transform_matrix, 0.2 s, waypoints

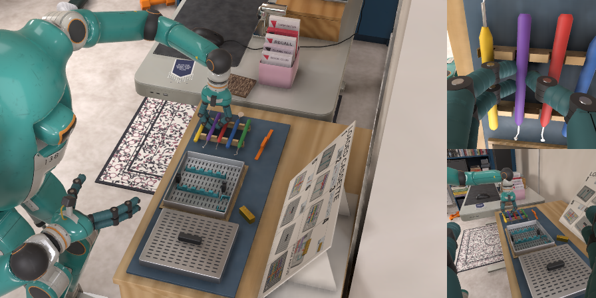R 402 -214 1046, 22 97 -7, 97 -22 -1, 126, tips 0 -75 146, 12 74 147, -12 74 147. L 439 378 771, -7 -1 -100, 100 5 -7, 6, tips 0 12 145, 12 -11 147, -12 -11 147. Base. Camera 968 -1088 2110, -24 69 -68, 95 32 0
right matrix: 0.029 0.975 0.222 0.402 0.063 -0.224 0.973 -0.214 0.998 -0.014 -0.068 1.046; gripper: 0.126; thumb: 0.000 -0.075 0.146; index: 0.012 0.074 0.147; middle: -0.012 0.074 0.147
left matrix: -0.047 0.996 -0.069 0.439 0.999 0.046 -0.015 0.378 -0.012 -0.070 -0.997 0.771; gripper: 0.006; thumb: 0.000 0.012 0.145; index: 0.012 -0.011 0.147; middle: -0.012 -0.011 0.147
base: 0.000 0.000 0.000

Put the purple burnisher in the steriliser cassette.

left matrix: -0.047 0.996 -0.069 0.440 0.999 0.046 -0.015 0.376 -0.012 -0.070 -0.997 0.790; gripper: 0.000; thumb: 0.000 0.001 0.141; index: 0.012 -0.003 0.143; middle: -0.012 -0.003 0.143
